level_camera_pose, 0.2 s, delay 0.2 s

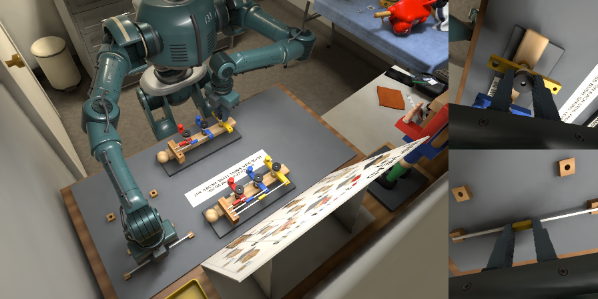R -157 798 236, 0 100 0, 82 0 57, 25. L 6 732 684, 0 100 0, 73 0 -68, 25. Base. Camera 1699, 2 80 59, 100 -2 0
R461699309500600500582500557025 L502683421500600500573500432025 B500500500

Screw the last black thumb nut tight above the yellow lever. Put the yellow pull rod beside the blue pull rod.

R461700309501600500582500557000 L501683421500600500585500448035
